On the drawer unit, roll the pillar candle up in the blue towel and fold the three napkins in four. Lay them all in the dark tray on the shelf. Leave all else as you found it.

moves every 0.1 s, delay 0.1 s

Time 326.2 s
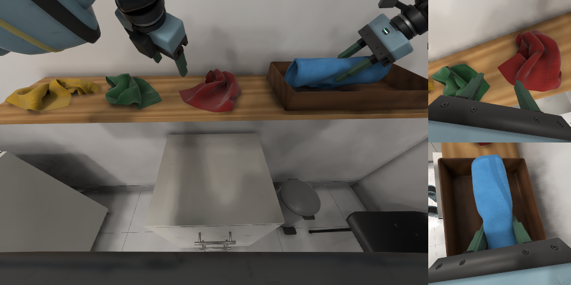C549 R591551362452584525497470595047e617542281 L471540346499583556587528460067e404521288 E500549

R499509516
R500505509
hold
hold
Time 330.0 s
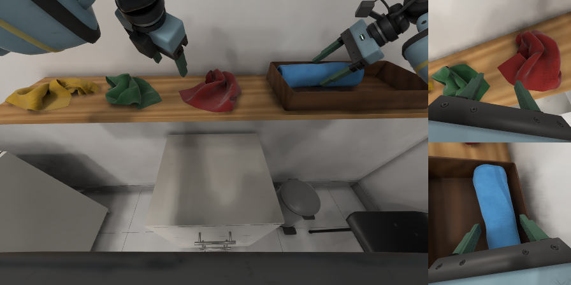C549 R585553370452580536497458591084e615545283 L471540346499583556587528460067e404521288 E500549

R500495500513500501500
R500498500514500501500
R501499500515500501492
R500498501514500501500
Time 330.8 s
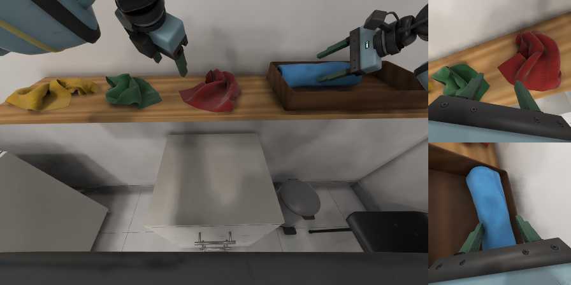C549 R585551373451566557498434575068e623553276 L471540346499583556587528460067e404521288 E500549

R500501510500500500497
R500501510
hold
hold
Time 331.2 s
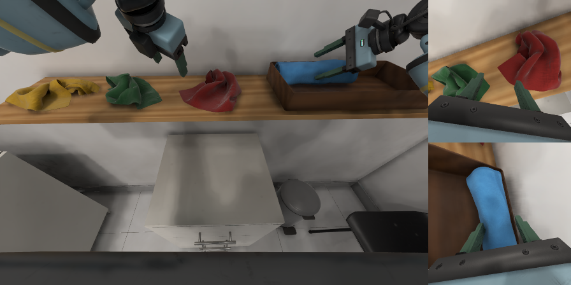C549 R585551376451567556498434575065e620552278 L471540346499583556587528460067e404521288 E500549

hold
hold
R500500501
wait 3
R500492494 L505505506494500497495
R500484487499500500500 L510509512488500494500
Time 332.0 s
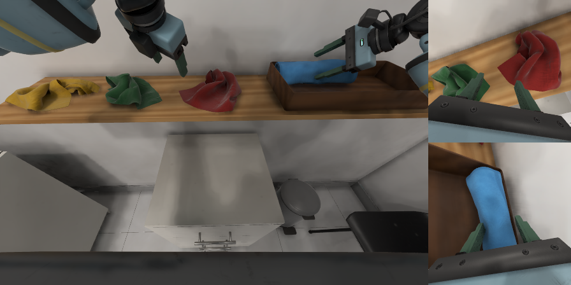C549 R585551376451567556498434575065e620552278 L471540346500583556587528459065e404521288 E500549

R501480483 L512511515486501493496
R501481483 L512511514486501493500
R500481483499500500500 L512510514486501493497
R499482482 L511510513487500494494
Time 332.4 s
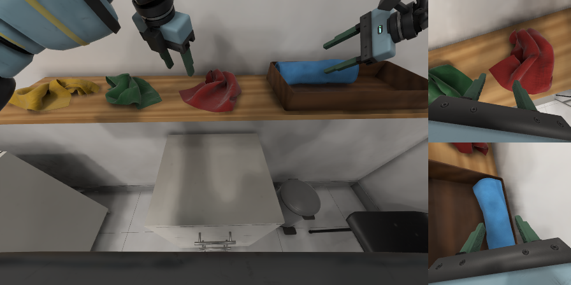C549 R585542368451567556498435576065e624548275 L477545353511593534589506454055e414524293 E500549

R498486475 L507512510489500498500
R496490467498499501500 L503515507492500501500
R495493463 L502515505494499503500
R494494463498500501500 L501515505494499504496
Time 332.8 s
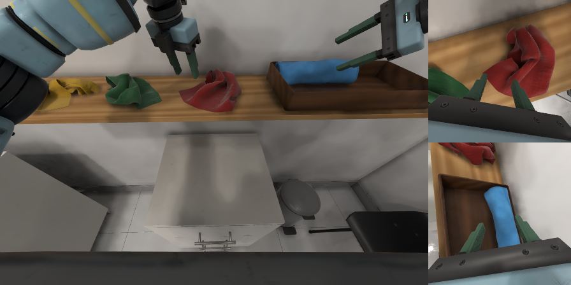C549 R584537357451568555498436577065e628548271 L479551356512597522589499454052e420526295 E500549

R494493464498500501500 L501515506493499504500
R495494466498499501500 L501514506494499503500
R497497479 L501508503497500502500
R498499493 L500503501499500501500
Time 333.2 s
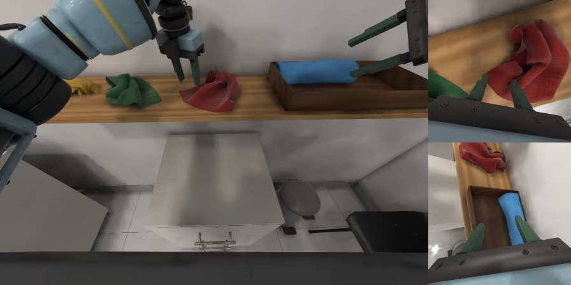C549 R582534343450568553499438578065e634548262 L479557359507599513590500455048e427527297 E500549

L499500500
hold
R501500500 L500501500500499500497
L499506501500498500500
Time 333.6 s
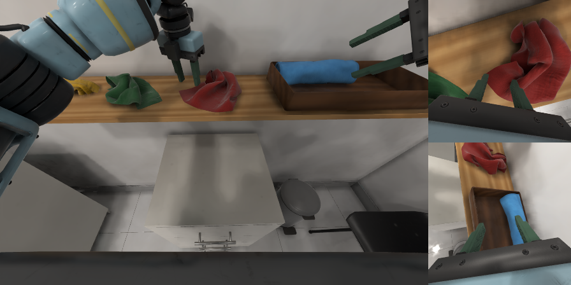C549 R581534342449568553499438579065e635548261 L479557358506599512590500456047e428527297 E500549

L498512501499496501500
L497515502499495501500e496504499
L497514502499495500500
L497510501
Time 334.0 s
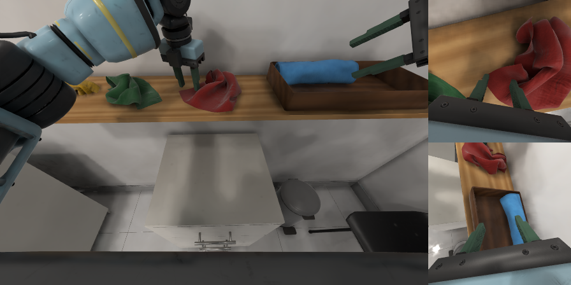C549 R582534342449568553499438579065e635548261 L478563359505599512592500462045e427530297 E500549

L499508500
L500505500
L500505500
hold
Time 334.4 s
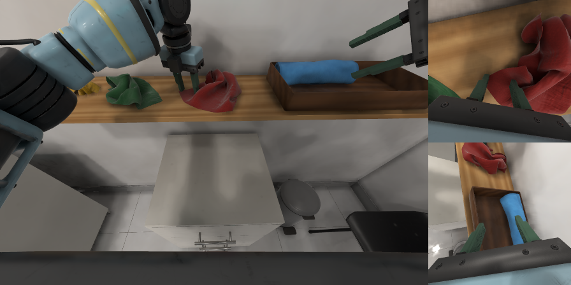C549 R582534342449568553499438579065e635548261 L478565359505599511593500462045e426531297 E500549

L500503500500500500497
hold
hold
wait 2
L501502500499500500492
